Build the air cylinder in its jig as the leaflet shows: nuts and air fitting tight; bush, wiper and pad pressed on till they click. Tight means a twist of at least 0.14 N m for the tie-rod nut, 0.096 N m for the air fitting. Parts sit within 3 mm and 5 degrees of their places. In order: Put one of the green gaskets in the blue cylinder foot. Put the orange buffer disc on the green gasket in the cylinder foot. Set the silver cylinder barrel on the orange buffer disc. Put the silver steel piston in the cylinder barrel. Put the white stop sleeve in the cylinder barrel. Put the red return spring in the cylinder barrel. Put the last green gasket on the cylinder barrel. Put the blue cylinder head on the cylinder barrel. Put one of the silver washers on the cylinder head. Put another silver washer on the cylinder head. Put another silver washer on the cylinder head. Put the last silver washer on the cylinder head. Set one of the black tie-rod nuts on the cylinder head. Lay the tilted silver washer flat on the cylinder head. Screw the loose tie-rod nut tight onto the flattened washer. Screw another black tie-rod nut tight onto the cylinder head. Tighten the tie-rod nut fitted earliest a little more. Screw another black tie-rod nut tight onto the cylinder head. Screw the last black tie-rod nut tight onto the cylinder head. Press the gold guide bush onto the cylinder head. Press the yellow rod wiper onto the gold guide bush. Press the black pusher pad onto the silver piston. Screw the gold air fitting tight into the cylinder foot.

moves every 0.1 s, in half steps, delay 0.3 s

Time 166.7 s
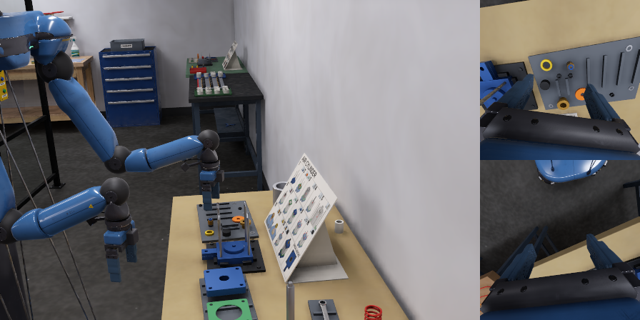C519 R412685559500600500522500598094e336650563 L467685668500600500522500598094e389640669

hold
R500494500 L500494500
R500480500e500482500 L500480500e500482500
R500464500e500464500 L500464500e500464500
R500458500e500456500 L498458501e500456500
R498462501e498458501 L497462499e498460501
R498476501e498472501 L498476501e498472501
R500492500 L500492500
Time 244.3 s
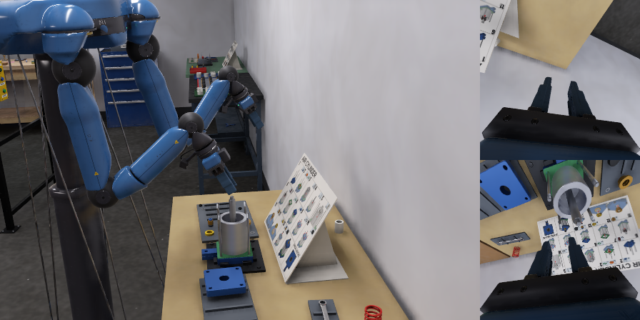C519 R487647606548588499504499600032e394641597 L515632730547588510476502597033e435638706

R466476396498530501500 L572506420484562498500
R463478395498530501500 L572506420484564494503
R459480396497530499500 L574504419484564486500
R457478397496530498500 L574502419482560480503
R452480397495530496500 L574502419480556477500
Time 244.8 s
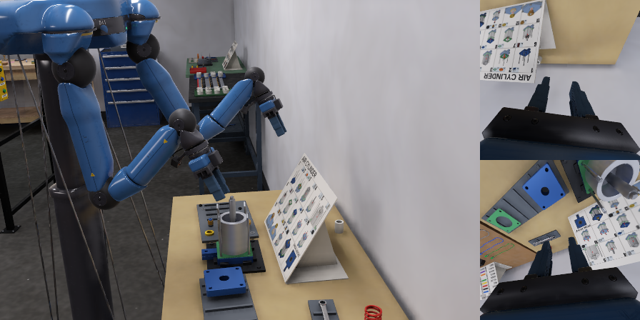C519 R479640574543589486532499595032e396640593 L538635706539588473535513593042e454631708

R449480400495532496500 L572502420481554474500
R444480403493530497500 L573500422481550471500
R441482405493530497500 L574500423480544470500
R436484405496530498500 L574502426481536471500
R433484408496528498500 L570502431485528474504
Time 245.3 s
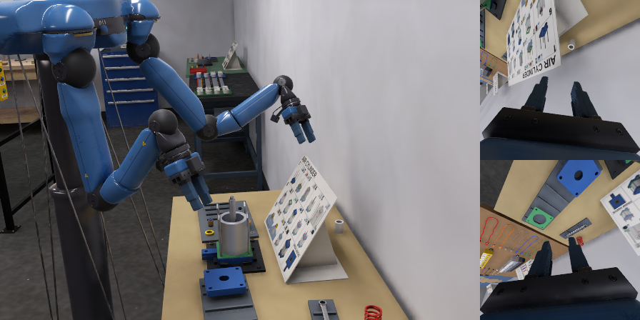C519 R467634546540588472557500582032e395640589 L558636683530574440580514558045e469622707

R431488411496526498500 L555502445490518480500
R432492418497524499500 L538500463494510487500
R444498436500520500500 L519500481496504493500
R463504457500516500500
R481502479
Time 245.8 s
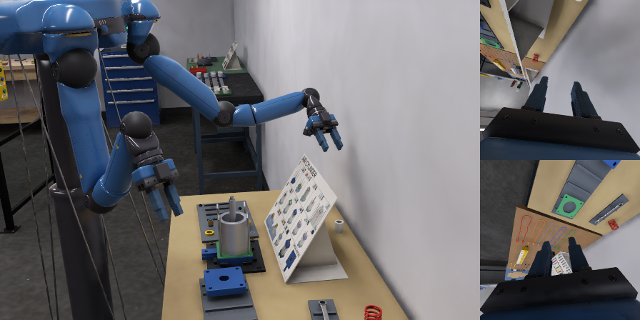C519 R449630521533586460576500565032e395640584 L576637665525559423595501532048e482609704

R494498494498504501500 L500498504502500499500
hold
L501500502500500500503
R500502500
R499506498 L500504500
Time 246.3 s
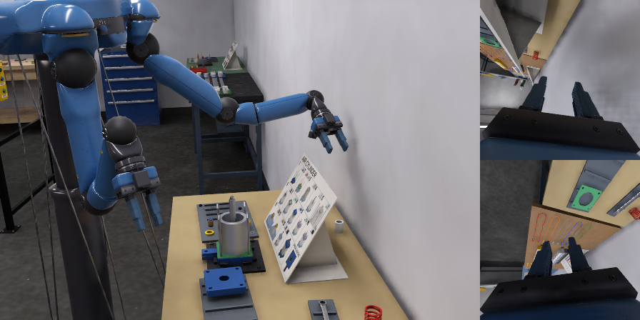C519 R442630513529586457582501557032e394640582 L577637663525557422595499530049e483609704

R499514498e500516500 L500514500e500514500
R498526501e501530497 L500526500500500500494e500530500
R499536503e502540499 L500536500e500540500
R502542499e498542501 L500542500e500542500
R502552499e494542509 L500552500500500500504e500542500
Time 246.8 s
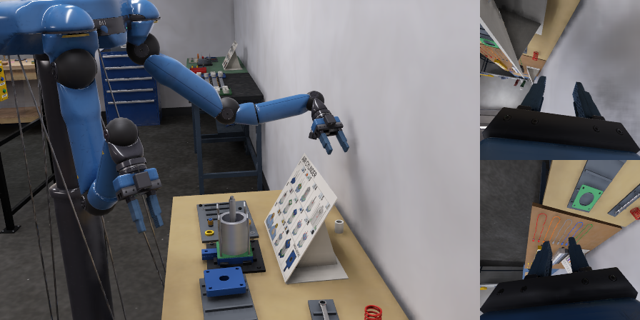C519 R442633513529586457582501557032e394643582 L577639663525557422595499531052e483612704

R500548500e495540508 L500548500e500540500
R498540501e497540502 L500540500e500540500
R497538499e500540500 L498538501e500540500
R498540501e498540501 L498540501e500540500
R500538500e500540500 L500538500e500540500
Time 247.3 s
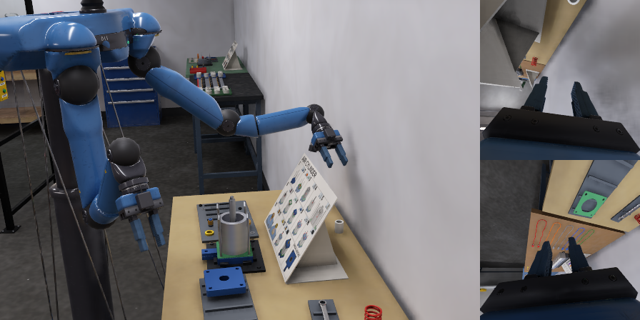C519 R443646513529586457582501557032e393654583 L578652663525557422595499531046e483623704

R500538500e500540500 L500538500e500540500
R500538500e502540499 L500536500e500540500
R500538500e500540500 L499538498e500540500
R500536500e502540499 L499538498e500540500
R500538500e500540500 L498538501e500540500
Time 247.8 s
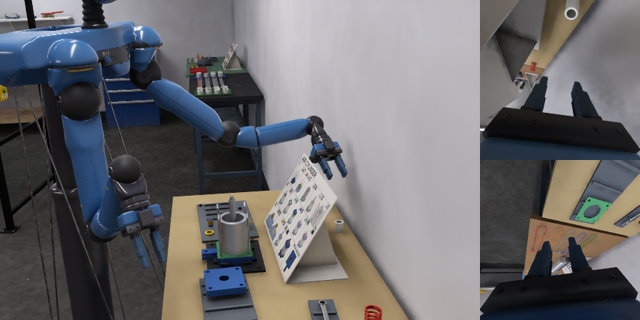C519 R442656513529586457582501557032e393663583 L577662663525557422595499531046e483632704

R500538500e500540500 L498538501e500540500
R498540501e498540501 L500540500e500538500
R498538501e500540500 L500538500e500538500
R500538500e500540500 L500538500e500538500
R500538500e500540500 L500538500e500538500
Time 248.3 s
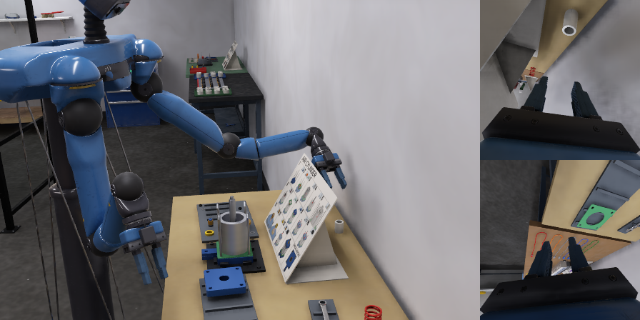C519 R442667513529586457582501557032e393676583 L577674663525557422595499531046e483645704

R500538500e500540500 L500538500e500540500
R499532498e504540495 L500532500e500540500
R499522498e506534491 L500522500e500536500
R500512500e503520493 L500510500e500520500
hold
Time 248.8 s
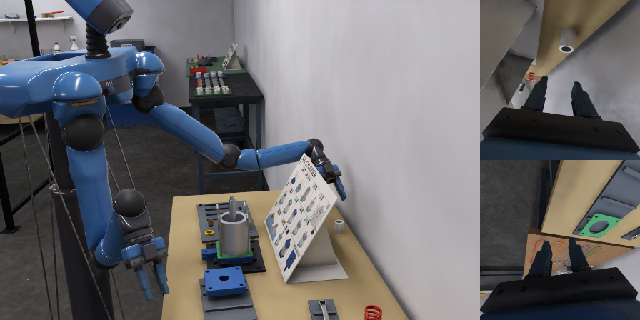C519 R442678513529586457582501557032e394687583 L577685663525557422595499531046e483656704

hold
hold
hold
hold
L504526495
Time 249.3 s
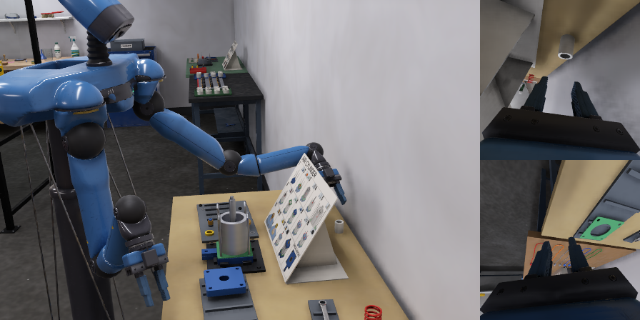C519 R442680513529586457582501557032e394690582 L577687663525557422595499531046e483658704

L505550490
L507560486
L509558485501500502500
L504546488
L500530493500498500500
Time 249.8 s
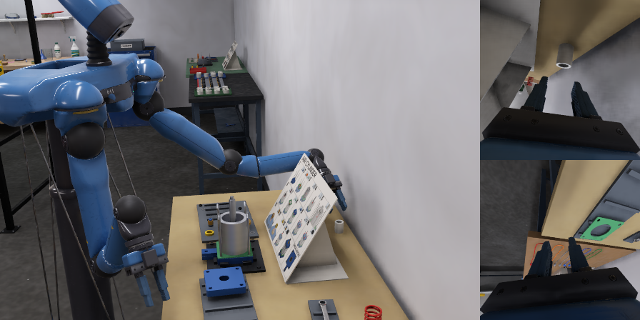C519 R442680513529586457582501557032e394690582 L578694662525557422595499530046e483658703

R498500501 L499516498
L500504500
hold
L500500500500500500496
hold
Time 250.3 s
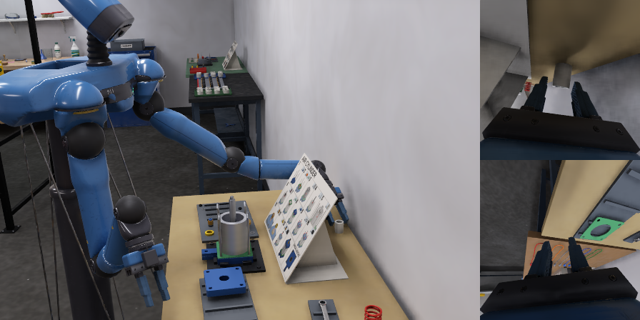C519 R442681513529586457582501557032e394690582 L579703659525557422595500531046e486655702

hold
hold
L498500501500500500496
hold
L500500500500500500496
hold
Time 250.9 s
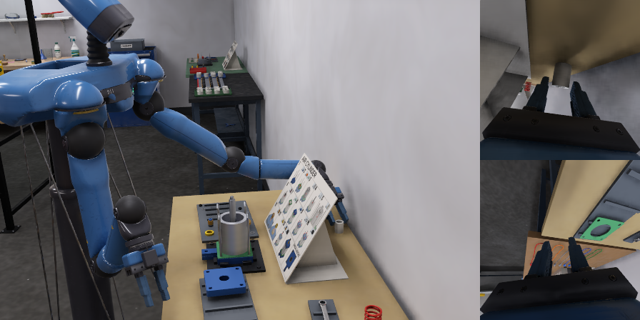C519 R442681513529586457582501557032e394690582 L579703659525557422595500531037e486655702

L500498500500500500496
hold
L498500501500500500496
hold
L500500500500500500496
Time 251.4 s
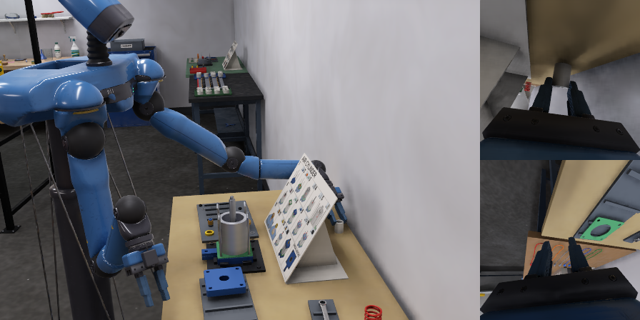C519 R442681513529586457582501557032e394690582 L579703659525557422595500531030e486655702

hold
hold
hold
R500494500 L500494500
R500484500e500486500 L500484500e500486500
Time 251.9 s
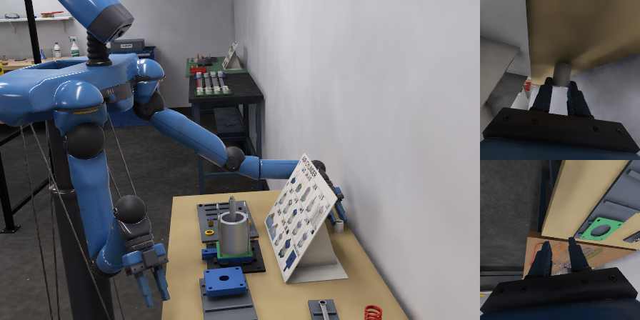C519 R442681513529586457582501557032e394690582 L579703660525557422595500531030e486655702

R500472500e497472502 L500472500e500470500
R498464501e497462502 L498462501e500460500
R497456499e501458497 L497454499e500460500
R499446498e505456492 L498446501e497460499
R500448500e504456495 L500448500e500458500
R501454502e501458497 L500454500e500458500
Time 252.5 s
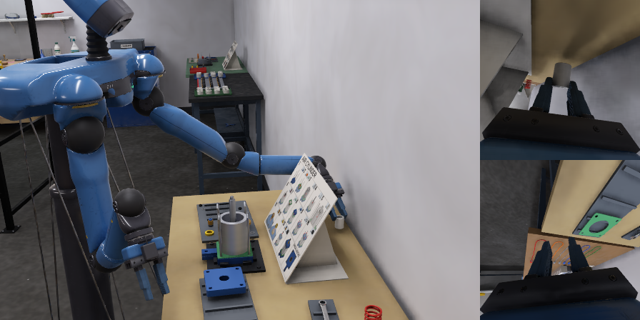C519 R442674513529586457582501557032e395682582 L579696660525557422595500531030e486647702

R500458500e500460500 L500456500e500458500
R500458500e500460500 L500458500e500458500
R498460501e497460502 L500460500e500458500
R498460501e498460501 L500460500e500458500
R500458500e500460500 L498458501e500460500
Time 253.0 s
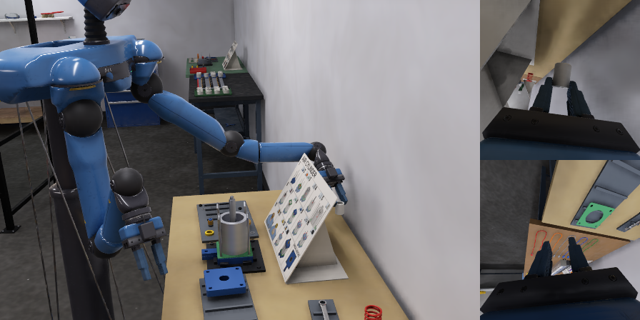C519 R442661513529586457582501557032e395672581 L579684660525557422595500531030e485638702

R500460500e498460501 L498460501e500460500
R500462500e497460502 L500462500e500458500
R499458498e500460500 L500456500e502458499
R500458500e500458500 L499456498e500458500
R498460501e498458501 L499460498e500458500
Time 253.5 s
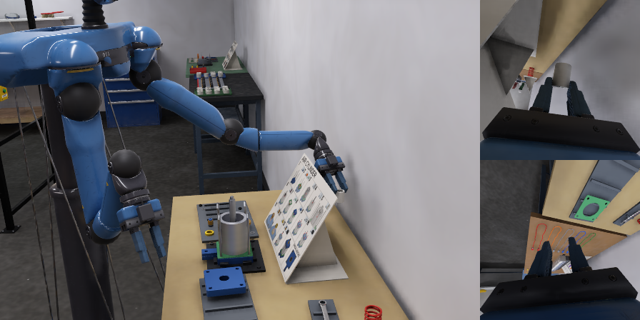C519 R442649513529586457582501557032e395658581 L579672660525557422595500531030e486624702

R498458501e498460501 L500458500e500458500
R500458500e500460500 L498458501e500458500
R500460500e498460501 L498460501e500458500
R500466500e494460506 L500466500e503456501
R500474500e492464510 L500472500e504458500
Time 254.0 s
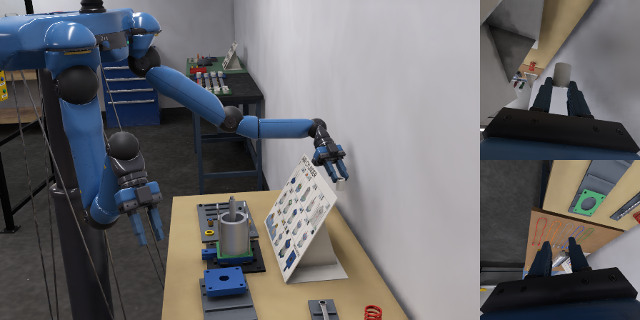C519 R442637513529586457582501557032e395647581 L580660659525557422595500531030e486613702

R498484501e494480506 L500484500e502474499
hold
hold
L500498500
hold
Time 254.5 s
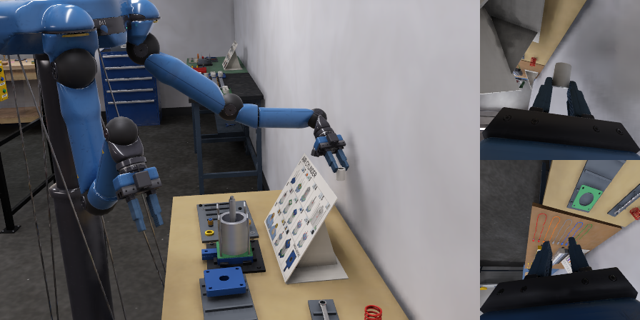C519 R442631513529586457582501557032e394640582 L579653659525557422595500531030e486605702

hold
L496476500
L489452502501496502500
L475436502503494501500
L460430500502492499500
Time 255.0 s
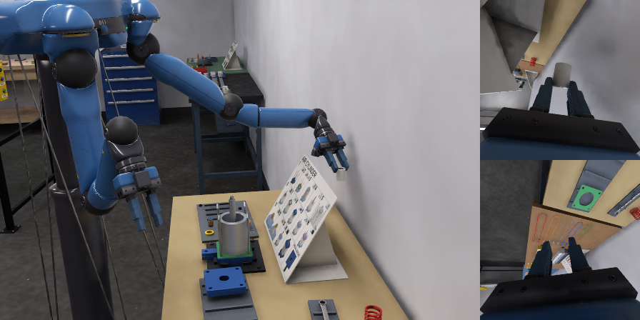C519 R442631513529586457582501557032e394640582 L580653659525557422595500531030e486605702

L441434498500490500500
L425442494501490502500
L412454490501490502500
L406464484501488502500
L403476479499488503500
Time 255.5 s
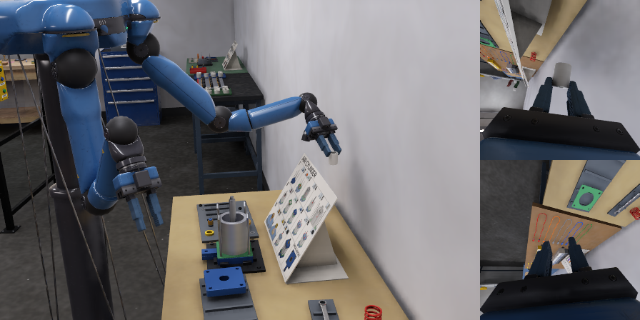C519 R442631513529586457582501557032e394640582 L571637660531559425593500538030e474618701

L404484477498488501500
L404490469500486500500
L404496467500486500500
L406502461500486500500
L408506457500486500500
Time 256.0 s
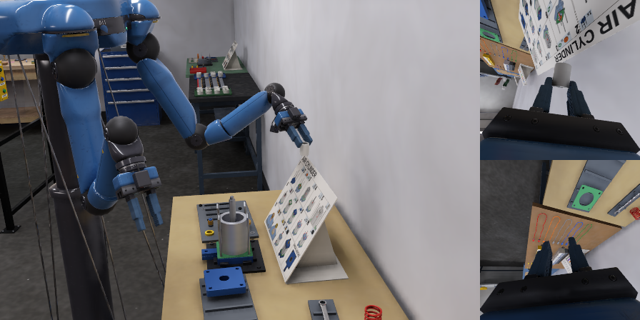C519 R442631513529586457582501557032e394640582 L546628656539560430587500549030e453632698

L411510455500486500500
L413514454498488501500
L415516450497488499500
L417520446499486498500
L421524444499486498500
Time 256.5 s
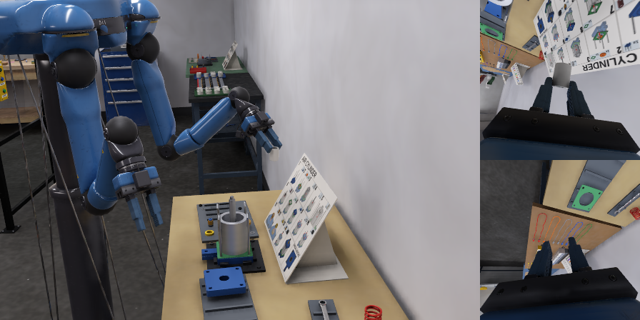C519 R442631513529586457582501557032e394640582 L520629645549561437579499561030e428640696

L426528441497488499500
L432536439497490499500
L437542440497490499500
R502500499 L453542454497492499500
L472538471499494498500
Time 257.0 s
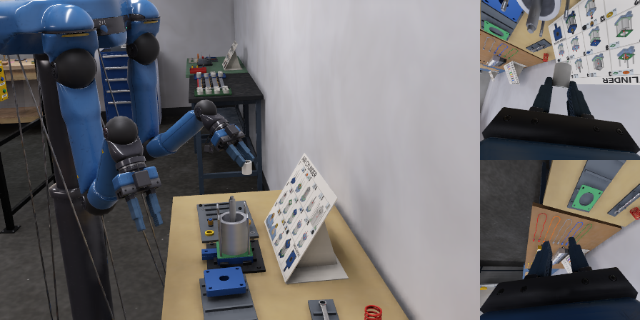C519 R442631513529586457582501557032e394640582 L496636628558559444569500572030e407641705

L489526486
L497510495
hold
hold
hold
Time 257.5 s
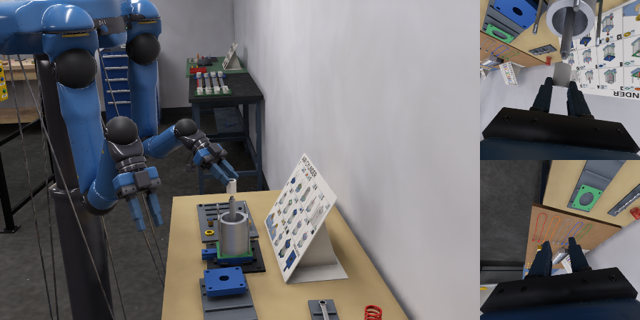C519 R442631513529586457582501557032e394640582 L487645619562558447565500576030e406640709

L499504503
L499508503
L499510503
L498510501
L500510500
L500510500
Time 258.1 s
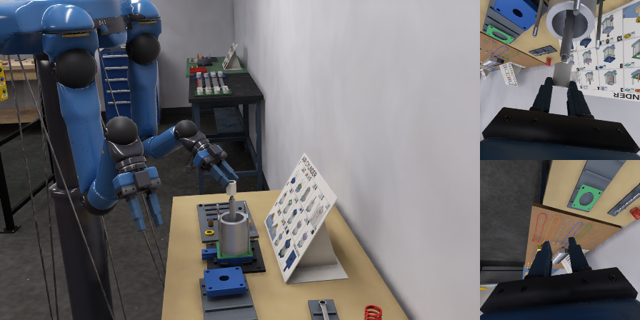C519 R442631513529586457582501557032e394640582 L487647619562558447565500576030e405640710

L500510500
L500508500
L500508500
L498510501
L498510501
